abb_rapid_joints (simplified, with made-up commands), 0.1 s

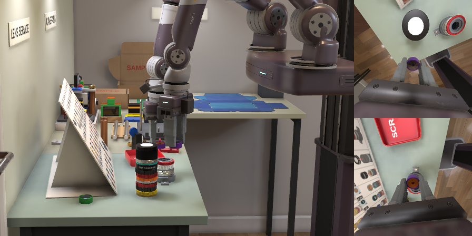R joints -21 53 19 93 1 15 -75, 423 -47 104, -1 0 -100, -100 -10 1, 32. L joints -4 32 33 98 -1 16 143, 414 165 162, 0 0 -100, -68 -74 -1, 33. Torso joints 866. Base. Camera 671 1644 542, -17 -96 -21, -99 17 2
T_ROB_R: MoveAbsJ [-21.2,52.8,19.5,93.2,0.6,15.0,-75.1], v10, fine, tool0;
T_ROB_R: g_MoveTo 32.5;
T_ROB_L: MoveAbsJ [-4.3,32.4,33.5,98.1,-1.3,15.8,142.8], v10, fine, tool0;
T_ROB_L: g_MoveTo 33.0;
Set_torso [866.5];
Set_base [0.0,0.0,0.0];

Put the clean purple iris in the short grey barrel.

T_ROB_R: MoveAbsJ [-13.9,51.9,20.2,94.4,-0.9,13.9,-80.9], v300, fine, tool0;
T_ROB_R: g_MoveTo 22.8;
T_ROB_L: MoveAbsJ [-13.0,33.4,32.6,96.4,0.1,17.4,150.2], v400, fine, tool0;
T_ROB_L: g_MoveTo 29.1;
Set_base [-0.1,0.2,0.0];
